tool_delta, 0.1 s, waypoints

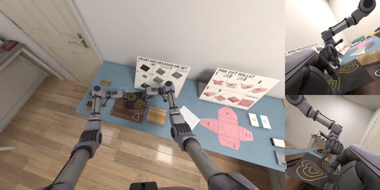R 15 748 309, -54 83 -11, -84 -53 11, 9, tips 15 29 124, 22 64 125, 5 44 74, -11 40 66, -27 38 60. L -133 749 292, 58 81 -5, -80 56 -22, 9, tips 15 -29 124, 22 -63 126, 5 -43 74, -11 -40 66, -27 -37 59. Base. Head -3 66. Camera 831, 0 91 41, 100 0 0

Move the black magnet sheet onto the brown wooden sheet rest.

R500500501499501499497t500502501i500499500m500501500r500500500l500500500 L500500500500500500499t500497499i500500500m500500500r500500500l500499499 B501490493 E499500
